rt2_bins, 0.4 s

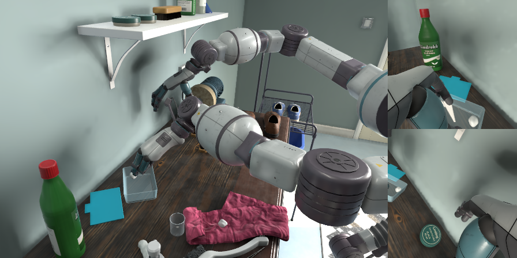R 830 -479 167, 0 0 -100, 100 -1 0, 119, tips 22 -23 147, 30 139 148, 6 139 149. L 955 -194 77, 36 -30 -88, -64 -77 0, 31, tips 21 -23 153, 21 -93 155, 9 -54 92. Camera 899 553 597, -13 -88 -46, -99 13 3

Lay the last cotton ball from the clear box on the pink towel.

0 128 127 128 128 128 128 0 128 128 128 128 128 128 128 128 128 131 123 129 142 131 100 219 128 119 128 129 136 128 128 128 128
